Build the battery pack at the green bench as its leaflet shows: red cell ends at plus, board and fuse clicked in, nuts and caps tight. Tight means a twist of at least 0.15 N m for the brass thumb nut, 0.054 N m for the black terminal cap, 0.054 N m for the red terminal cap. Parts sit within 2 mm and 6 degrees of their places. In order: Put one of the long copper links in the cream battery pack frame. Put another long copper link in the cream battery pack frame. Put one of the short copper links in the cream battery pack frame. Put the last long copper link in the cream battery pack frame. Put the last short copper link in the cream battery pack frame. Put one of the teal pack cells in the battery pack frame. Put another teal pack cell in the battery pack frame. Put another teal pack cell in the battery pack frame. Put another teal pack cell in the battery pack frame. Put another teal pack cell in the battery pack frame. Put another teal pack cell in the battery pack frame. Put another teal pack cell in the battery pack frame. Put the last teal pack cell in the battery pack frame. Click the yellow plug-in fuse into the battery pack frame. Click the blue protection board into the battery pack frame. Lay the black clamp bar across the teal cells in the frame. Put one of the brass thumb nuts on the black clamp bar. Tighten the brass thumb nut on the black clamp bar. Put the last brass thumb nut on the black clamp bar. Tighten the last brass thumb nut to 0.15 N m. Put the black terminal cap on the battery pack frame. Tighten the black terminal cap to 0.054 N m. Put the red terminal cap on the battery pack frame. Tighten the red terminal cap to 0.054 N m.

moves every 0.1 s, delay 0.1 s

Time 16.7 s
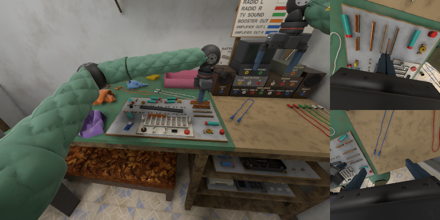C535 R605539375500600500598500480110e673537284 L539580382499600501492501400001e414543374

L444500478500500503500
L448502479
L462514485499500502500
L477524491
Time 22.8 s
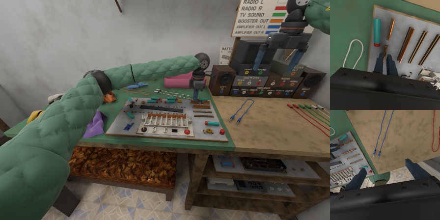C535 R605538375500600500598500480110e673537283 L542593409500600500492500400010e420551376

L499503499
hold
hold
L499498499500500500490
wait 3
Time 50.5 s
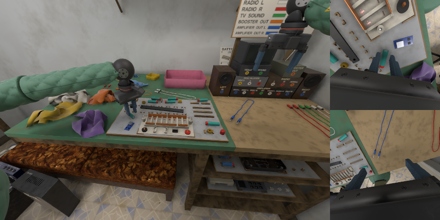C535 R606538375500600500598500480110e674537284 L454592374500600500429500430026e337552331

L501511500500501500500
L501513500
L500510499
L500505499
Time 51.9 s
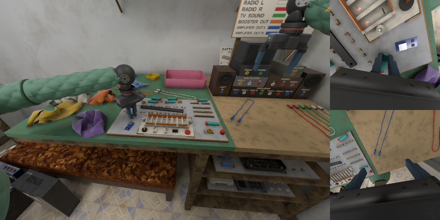C535 R606538375500600500598500480110e674537284 L455597374500600500428500431017e337554331

L502469498501502500500
L506461495501506500500e508484508
L520466487502521500500
L533479480503536501500
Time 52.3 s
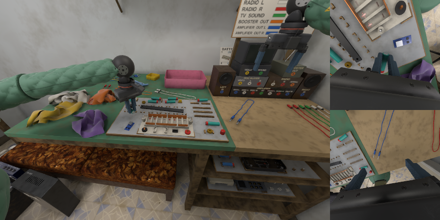C535 R606538375500600500598500480110e674537284 L457584373500600501423501436017e340548333

L541491476504544502500
L540498477504543502500e529498528
L530508481503534501500
L521515486502524500500
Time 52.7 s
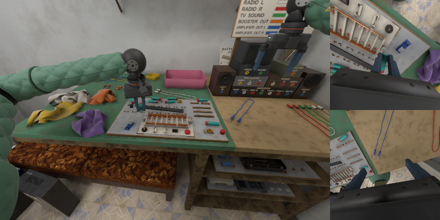C535 R606538375500600500598500480110e674537284 L471581365500600506401500485017e348547342

L510517492501512500500
L503515497
L499509499
hold
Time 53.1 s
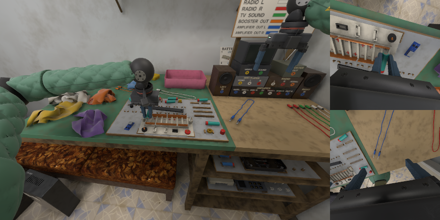C535 R606538375500600500598500480110e674537284 L477588361500600508400500508017e352550346

hold
L500499499
hold
hold
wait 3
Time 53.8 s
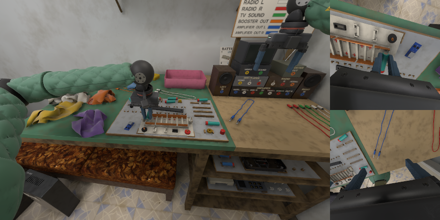C535 R606538375500600500598500480110e674537284 L476589361500600508400500507017e352550346

L499499499
hold
hold
L499498499
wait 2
L500500498
L499501498500501500500
L499502498
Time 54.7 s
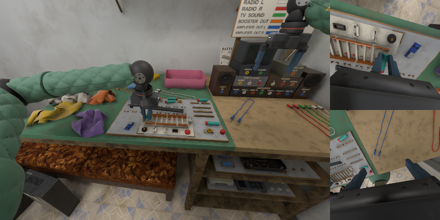C535 R606538375500600500598500480110e674537284 L476589361500600508400500508017e352550345

L500502498
L500502498
L499501497
L499502498497500500500
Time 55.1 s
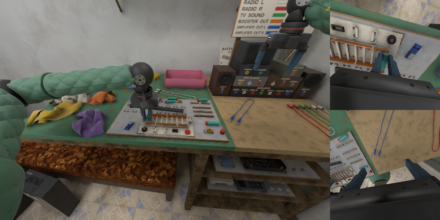C535 R606538375500600500598500480110e674537284 L476591360500600508400500508017e351551345

L500504499495500500500
L500508500495500500500
L500511501496500500500
L499508500
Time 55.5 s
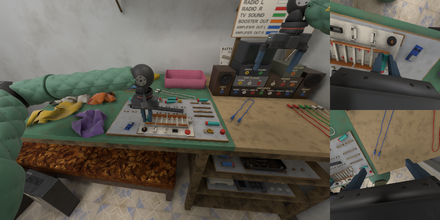C535 R606538375500600500598500480110e674537284 L476594361500600501400500508017e352553346

hold
hold
hold
L500498499500500501514
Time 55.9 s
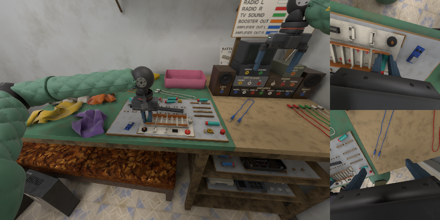C535 R606538375500600500598500480110e674537284 L476595361500600500400500508017e352554346

L500498499500500500504
hold
L499495499
L500490499500500500505
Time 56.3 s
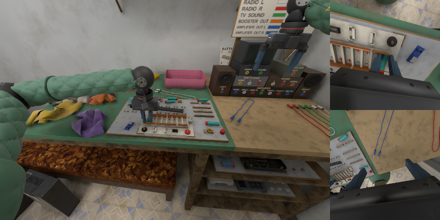C535 R606538375500600500598500480110e674537284 L476595361500600500400500508021e352554346

L500480500500499500500
L500473504500496500500e504487503
L500474520500482500500
L501481538500467500500
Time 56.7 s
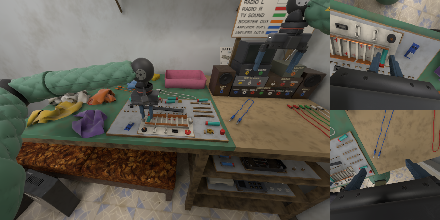C534 R606538375500600500598500480110e674537284 L476586364500600500400500497026e353549346

L502490549500457500500
L502496553500453500500e515497511
L502499553501453501500e516497512
L501499554501452501500e518498513
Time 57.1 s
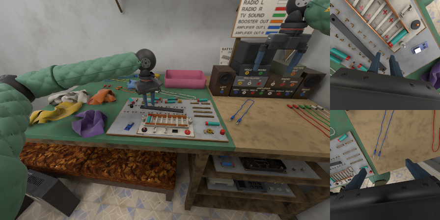C535 R606538375500600500598500480110e674537284 L477584386500600499423500436026e358547350

L502498552501453500500e518500513
L501499551501455500500e519499513
L501506542501463500500e518502512
L501513532501472500500
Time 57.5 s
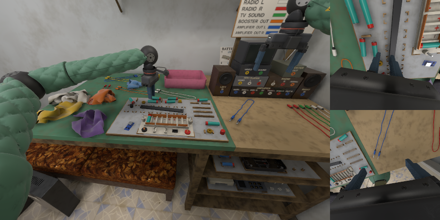C535 R606538375500600500598500480110e674537283 L477584407500600499476499403026e364546354

L500516516501484500500
L500515505
L499509499
hold
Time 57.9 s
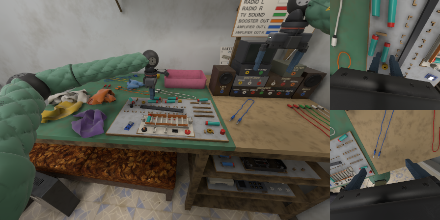C535 R606538375500600500598500480110e674537283 L478591411500600500490500401026e365549355

L500499499
hold
hold
hold
hold
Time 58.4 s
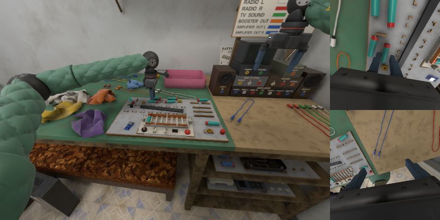C535 R606538375500600500598500480110e674537283 L478591412500600500489500401026e365549355

L499505499
L499512499
L499514499
L500510499
L500505499
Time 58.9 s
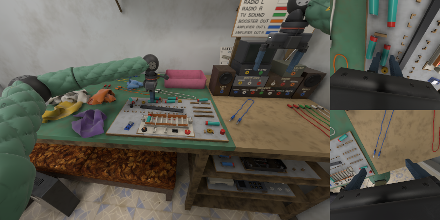C535 R606538375500600500598500480110e674537283 L478595411500600500489500401026e365551355

hold
hold
L499498499500501500474
hold
hold
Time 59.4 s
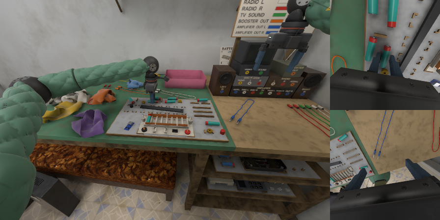C535 R606538375500600500598500480110e674537283 L478597411500600500489500401026e365551355

hold
hold
hold
hold
hold
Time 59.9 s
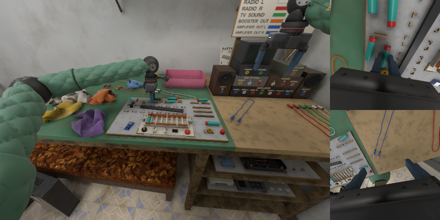C535 R606538375500600500598500480110e674537283 L478597411500600500489500401017e365551355

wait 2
L500490499
L500480499500499500500
L500467496500496500500e506486503
L500460490501491501500e505482502
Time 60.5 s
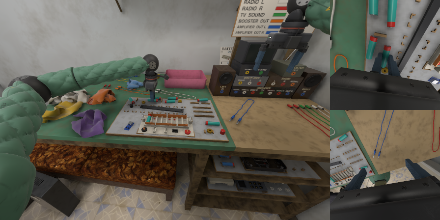C535 R606538375500600500598500480110e674537283 L478593411500600500489500401017e365550355

L502466476502478502500e502483500
L504483463503464503500
L504494456504457504500
L504497454504455503500
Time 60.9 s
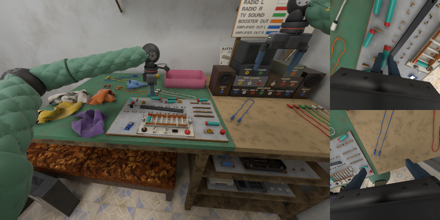C535 R606538375500600500598500480110e674537284 L479581400496600503528504404017e364542354

L504499454505454503500e503492501
L504499454506455503500e505490502
L505498453507455502500e507490503
L505499454507455501500
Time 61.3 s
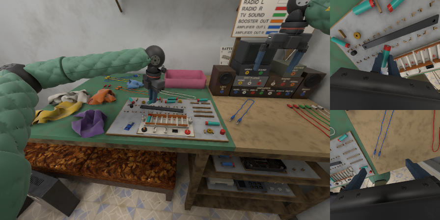C535 R606538375500600500598500480110e674537284 L481581384489599507575513435017e364539353

L504503460507461501500
L503512469506470501500
L501517481504481500500
L500517491
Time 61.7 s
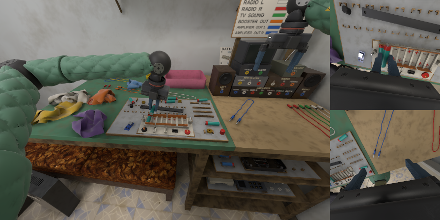C535 R606538375500600500598500480110e674537284 L483583367483598509597518487017e367536355

L499511497
L499505499
L499500500500500500500
hold
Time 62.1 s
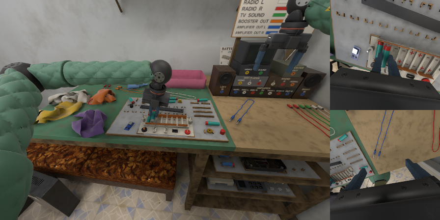C535 R606538375500600500598500480110e674537284 L483589365483598509598518494017e367539355

L500499499
hold
L499499499
hold
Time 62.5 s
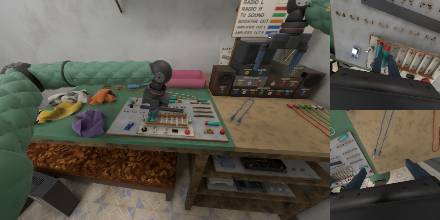C535 R606538375500600500598500480110e674537284 L483589365482598509598518494017e367539355

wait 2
L499500499
L499501499
L499502499
L499502499
L499502498
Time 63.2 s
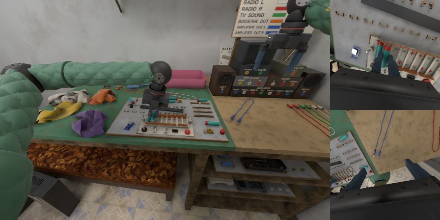C535 R606538375500600500598500480110e674537284 L483590365482598509598518494017e367539355

L499501497499500500500
L499502498497500500500
L500505500495500500500e502503502
L500508500495500500500
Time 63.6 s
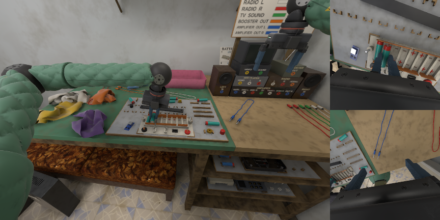C535 R606538375500600500598500480110e674537284 L483591365482598506598518493017e367540356

L499509500496500500500
L499506500
hold
hold
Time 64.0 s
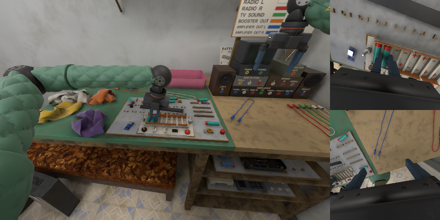C535 R606538375500600500598500480110e674537284 L483594365482598501598518493017e367542356

L500499499500500500514
L500498499500500500504
hold
L498495499
